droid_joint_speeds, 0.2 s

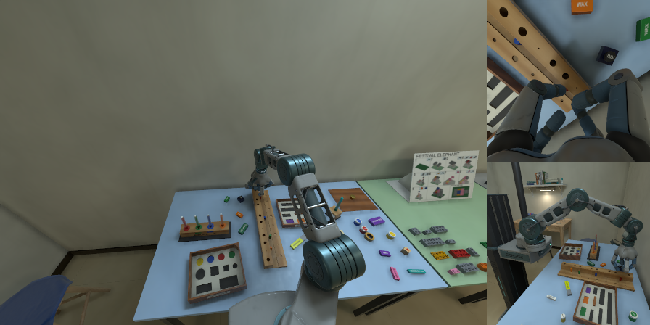R joints 35 -47 54 68 0 59 10, 678 13 842, -1 0 -100, 100 5 -1, 21, tips 0 -20 157, 21 0 124, 0 20 157, -21 0 125. Torso joints 583. Base. Camera 26 156 1569, 79 -6 -61, -8 -100 0

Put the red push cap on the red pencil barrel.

[-0.07, 0.19, 0.23, -0.15, -0.01, -0.09, 0.07, 0.87, 0.000, 0.000, 0.000, 0.000, 0.000, 0.000, 0.000, 0.000, 0.000, 0.000, 0.000, 0.000, 0.000, 0.000, 0.000, 0.00]
